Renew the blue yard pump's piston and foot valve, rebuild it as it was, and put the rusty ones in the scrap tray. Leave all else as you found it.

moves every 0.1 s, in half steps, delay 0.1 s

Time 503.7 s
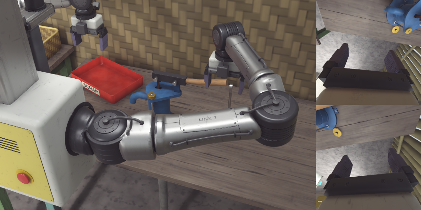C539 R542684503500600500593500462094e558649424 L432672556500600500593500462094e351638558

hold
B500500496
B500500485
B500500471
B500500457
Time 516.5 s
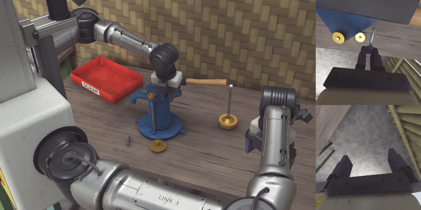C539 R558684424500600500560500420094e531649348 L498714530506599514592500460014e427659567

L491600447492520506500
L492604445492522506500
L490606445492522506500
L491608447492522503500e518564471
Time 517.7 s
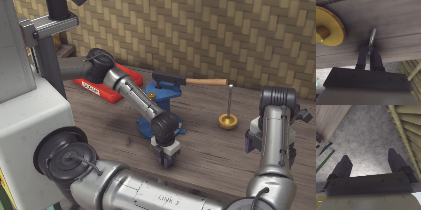C539 R558684424500600500560500420094e531649348 L494769506500600500574500433014e436691553

hold
hold
L500500500500500500510
L500500500500500500506
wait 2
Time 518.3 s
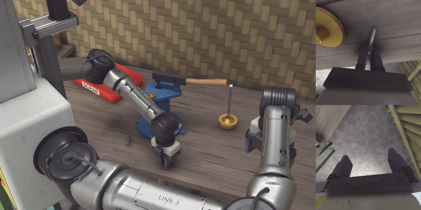C539 R558684424500600500560500420094e531649348 L494770506500600500574500433018e436692553

hold
hold
hold
hold
L500488500
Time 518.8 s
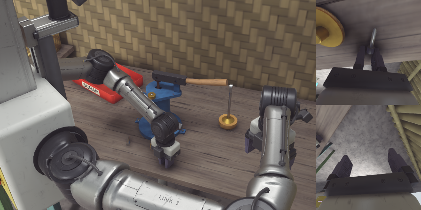C539 R558684424500600500560500420094e531649348 L494770506500600500574500433020e436692553

L500470500
L501444501500508500500
L501422501500518500532e505448518
L502398504500528500500
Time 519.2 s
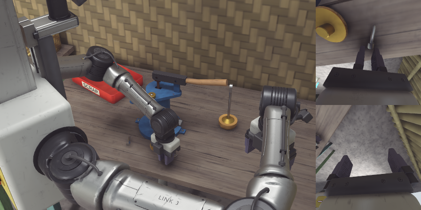C539 R558684424500600500560500420094e531649348 L494763506500600500572500431020e435688555

L501382508499536501500
L500378516499540501500
L501376523500544500500e489422525
L503378532501544501500e484418524
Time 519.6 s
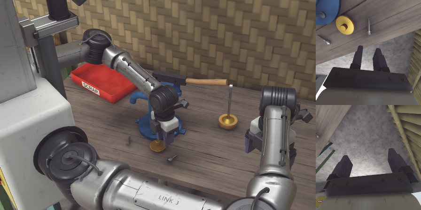C539 R558684424500600500560500420094e531649348 L495738508500600500552499415034e435673561

L504382544501544501500e477426523
Re499492499 L505390558500546500500e469436523
Re500504500 L506400572500546500500e463444523
L507418589499544501500e462460522
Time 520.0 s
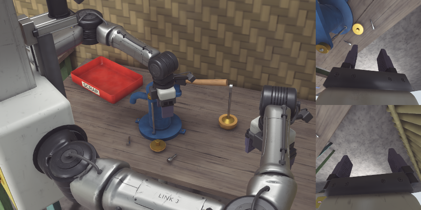C539 R558684424500600500560500420094e531648348 L495712517501600500520500402052e430656566

L509432604500544500500e460466521
L508448614501544501500
L508460611501542501500
L507488592500540500500
